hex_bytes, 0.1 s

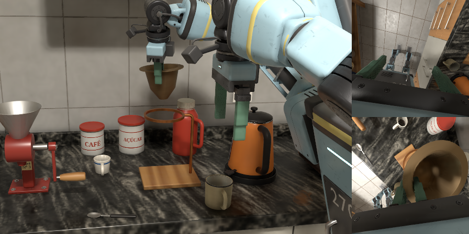R -42 296 1262, 3 98 21, 15 -21 97, 17. L 107 260 763, 0 100 0, -18 0 98, 110. Camera 1561, 1 31 95, 100 -3 0

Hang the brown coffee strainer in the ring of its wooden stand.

7EC7D58C57FF821806FCA8007FF800800800800000
